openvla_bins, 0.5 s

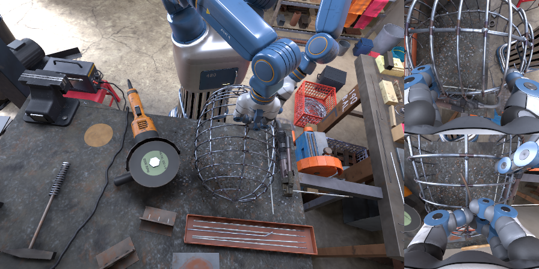R 139 -39 607, -2 47 88, 99 14 -5, 0, tips 0 -9 107, 15 6 111, -15 6 110. L 210 -115 719, -56 56 61, -2 -75 66, 103, tips 0 63 116, 15 -63 118, -15 -62 117. Camera 739, 8 -50 -86

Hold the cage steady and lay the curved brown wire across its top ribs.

126 128 133 125 154 111 0 128 128 128 128 128 128 128 128 128 128 128 128 128 128 128 195 128 128 128 128 128 128 128 128 128
